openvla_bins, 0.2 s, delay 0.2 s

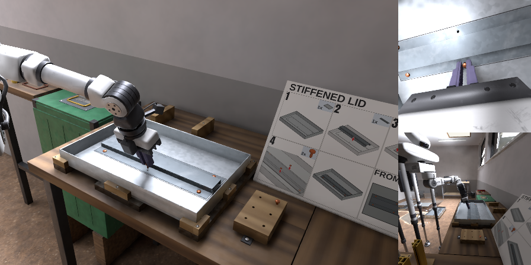R -144 79 866, 14 69 71, 85 28 -44, 10. Base. Camera 540, 5 -88 -47

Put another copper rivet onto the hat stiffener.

128 134 131 128 128 128 0 128 128 128
